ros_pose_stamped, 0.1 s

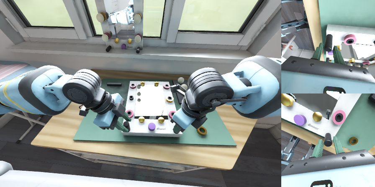R 384 -137 98, -1 0 -100, 67 -74 -1, 34. L 377 73 101, -6 -44 -90, 99 -14 0, 34. Base. Camera 221 5 457, 67 5 -74, 7 -100 0
right_pose: {position: {x: 0.3845, y: -0.1371, z: 0.0981}, orientation: {x: -0.934, y: -0.357, z: 0.004, w: 0.001}}
right_gripper: {position: 0.0336}
left_pose: {position: {x: 0.3770, y: 0.0727, z: 0.1014}, orientation: {x: 0.734, y: 0.639, z: -0.172, w: 0.150}}
left_gripper: {position: 0.0336}
base: {forward: 0.0000, left: 0.0000, turn_left: 0.000}

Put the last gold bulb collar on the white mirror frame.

right_pose: {position: {x: 0.3858, y: -0.1421, z: 0.1322}, orientation: {x: -0.934, y: -0.357, z: 0.005, w: -0.001}}
left_pose: {position: {x: 0.3808, y: 0.0786, z: 0.1404}, orientation: {x: 0.716, y: 0.667, z: -0.153, w: 0.142}}
base: {forward: 0.0000, left: 0.0001, turn_left: 0.000}
